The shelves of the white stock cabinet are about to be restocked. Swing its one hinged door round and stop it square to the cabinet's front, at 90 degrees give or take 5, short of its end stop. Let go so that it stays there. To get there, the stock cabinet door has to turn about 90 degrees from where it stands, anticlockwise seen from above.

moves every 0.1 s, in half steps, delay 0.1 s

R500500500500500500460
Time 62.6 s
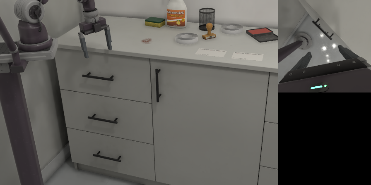C528 R444672673509600498583494555110e439545653

R505502498500502500460
R514506492501508503460
R526512482502516507500
R540518472503526510500
R549522467503532510460
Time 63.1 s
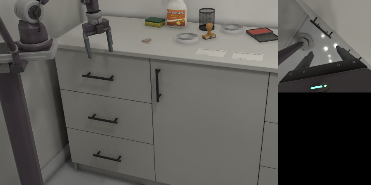C528 R447673671506600498586495550093e442546652

R551524466505534510478
R552526464507534511500
R552526464509534510500
R554526465509534510500e545526459
R553526466510534508500e534526472
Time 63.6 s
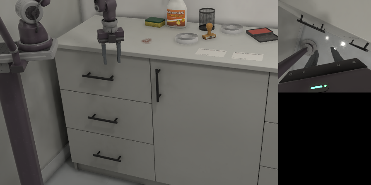C528 R461680661496600504598503520050e454552643

R555526467511534506500e523526489
R557528468513534505500e526530488
R561530469516534502500e532536478
R564530471517532500500e537538463
R568532472518532498500
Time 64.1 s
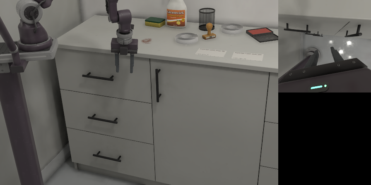C528 R473687654493598516599508493050e462560638

R569534475518530496500
R575538481520530492500
R580540485521528489500
R581538496521522484500
R576534507518516479500
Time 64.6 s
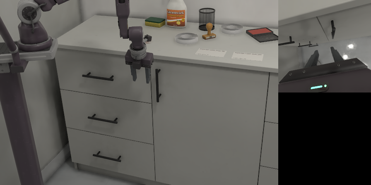C528 R494698648505594535594508467050e472573627

R561528514514512480500
R541518517510506485500
R521510512505502491500
hold
hold
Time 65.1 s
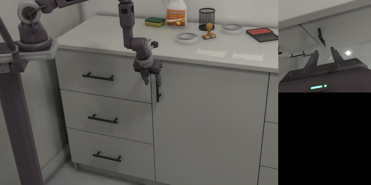C528 R505703650518588543592500461050e474584628

R499500502
hold
hold
R502500501
R504504508
R508510520
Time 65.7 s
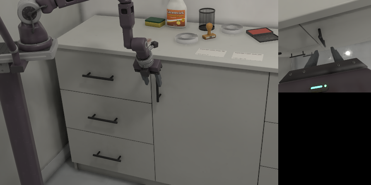C528 R505703651518588543592500461050e474584628

R512518532
R516522542
R517522545
R516518538
R513514528
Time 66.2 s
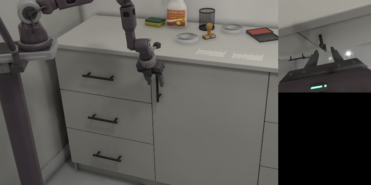C528 R508707659518588543592500461050e474589631

R508510518
R505504510
hold
R500500500
R501500498500500500460
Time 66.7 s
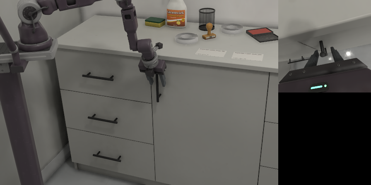C528 R510709663518588543592500461050e474592633

R500500500500500500460
R500500500500500500460
hold
R500500500500500500460
R500500500500500500473
hold
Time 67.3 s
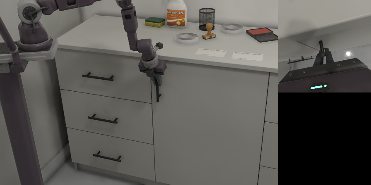C528 R510709663518588543592500461012e474592633

hold
hold
hold
hold
hold
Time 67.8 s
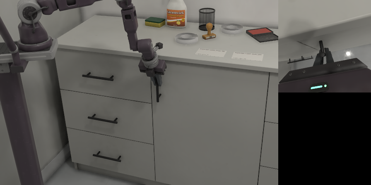C528 R510709663518588543592500461012e474592633

R496500492500498500500
R493500485
R489500472503494499500
R485500460503492499500
R481500442500490500500
R481500437500488500500
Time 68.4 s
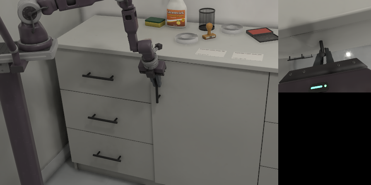C528 R509709659516588544594500466012e475591629

R481500420500484500500e510496450
R480500409500482500500
R482500404498480499500
R487500403498480499500
R491500405498480499500
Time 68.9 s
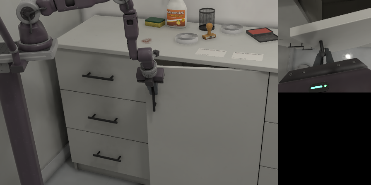C528 R504709640509588547598500481012e478591615

R494500408500480500500
R497500418500482500500
R500500432498486499500
R499500451498490499500
R500500466498496499538
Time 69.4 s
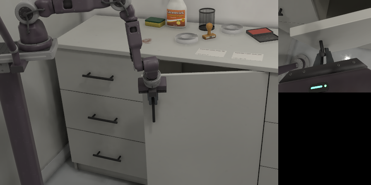C528 R503709620501588548600500498012e478594601

hold
R498500493
hold
hold
hold
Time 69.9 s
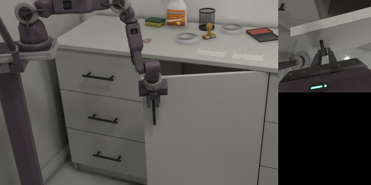C528 R503710614499588547600500502024e478595598

hold
hold
hold
R502490494500502500500
R502478488498508499500
R505462481496520499500
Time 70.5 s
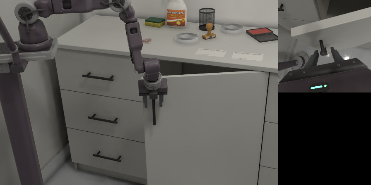C528 R503708613500588547600500500050e478594598

R506450479497532497515
R507442481495538496500
R505440487495538496500
R505438491494538498500
R504438495494538498500
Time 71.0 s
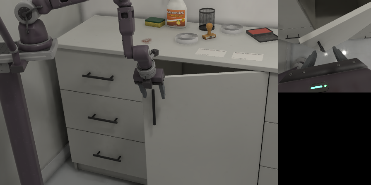C528 R505695608516590541596496471065e475578597

R506438502495538496500e479434539
R506438507497538497500e478438547
R510442514497538497500
R511448523494536498500
R511460538495538496500
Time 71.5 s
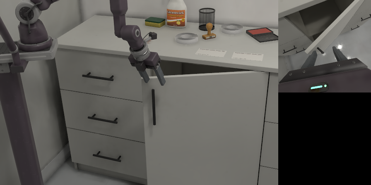C528 R506680609530590531582492444065e469562607

R512476547495538496500
R516496549495536496500
R519512546494536498500
R524532532495536496500
R528546517495534496500
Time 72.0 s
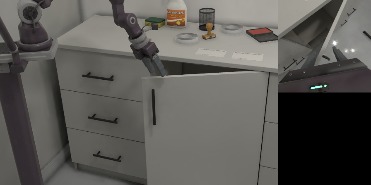C528 R510676621541590513557486419065e464558629

R528552506497524497500
R526552503
R521544501
R515530501
R508514501
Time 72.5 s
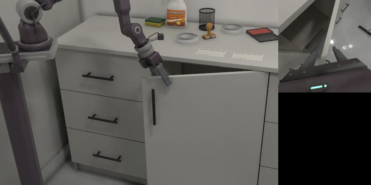C528 R516688623543590506545484412065e467572640

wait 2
R500500500
hold
R501500498500500500487
R500500496
R500500487498500499500
R500500477496498500500
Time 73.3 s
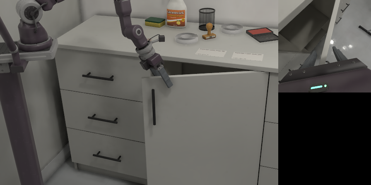C528 R517690623543590506545484412059e468574639

R502500467494496500500
R502500454494496500500
R505500440492496499500
R509500424488494498500e514512473
R512500411486492497500e516516470
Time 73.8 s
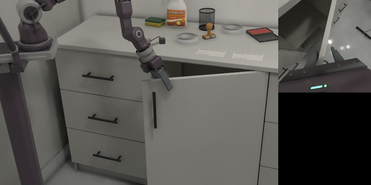C528 R518690613544590503547480414052e470575635

R517500404484490498500
R524500396480488497500
R531498394481488495500
R533498395479488492500
R536498396479490492500
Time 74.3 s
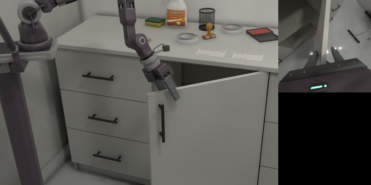C528 R523690588546589494554467423052e474579625

R540498399478490492500
R543498401478490490500e513550471
R544496405477490487500
R544496410478490485500
R543496420478492485500
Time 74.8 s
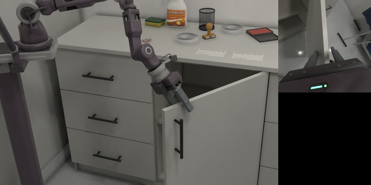C528 R533689563553583483558449436052e478590615

R541496430480494486500
R541494436480494486500
R539490442481494487500
R540486444482496485500
R540484449482496485500
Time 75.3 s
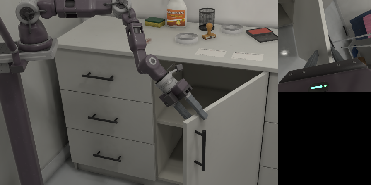C528 R543688544563573473555433450052e478603608

R540482451480496484500
R539480453480498484500
R539480457482498485500
R541480460483498483500
R538480461483498483500
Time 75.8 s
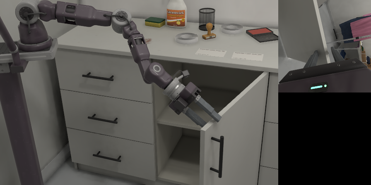C528 R553684532572559465548420464052e477614602

R539482465483496483500
R537482469485498484500
R538482472485498484500
R536482473485498484500
R535482475485498484500
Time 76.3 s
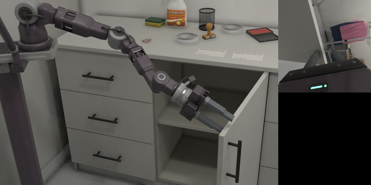C528 R562679523580545460538411476052e473627594

R530480477485500484500
R521490484490500488500
R511508500
R504510506500500500500
hold
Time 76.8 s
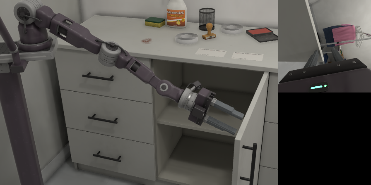C528 R569676517585531457528405487052e466635580

hold
hold
hold
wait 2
Re504490500
Re506486500
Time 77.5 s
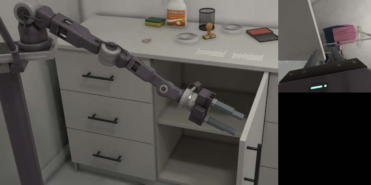C528 R569677518585531457528405487052e466635580

Re508484501
Re508484501
Re510478502
R500502500e513472500
R498500499500500500540e519464507
R489498502500500500540e531446525
R475492510500500500540
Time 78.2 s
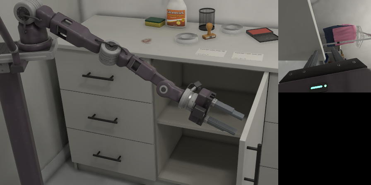C528 R569676517584531456528405487052e466634580

R461498543504496501540
R448498570505492504540
R429472546502498501533
R424462538
R427462535
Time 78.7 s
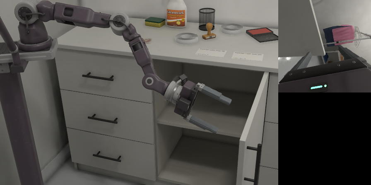C528 R556671525585531457528405486110e476613595

R441468527
R458476516
R474482507
R489488502
hold
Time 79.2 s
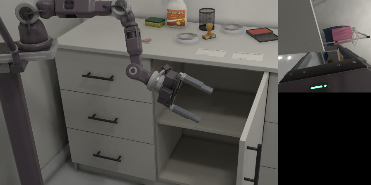C528 R544665531585532457528405486110e478602603

hold
hold
hold
hold
hold
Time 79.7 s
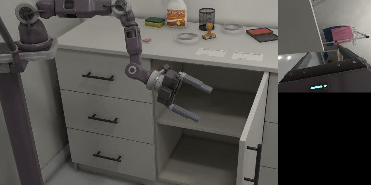C528 R544665531585531457528405486110e478601604

hold
hold
hold
hold
hold
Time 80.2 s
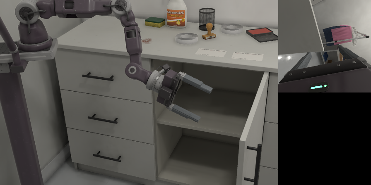C528 R544665531585531457528405486110e478601604

done
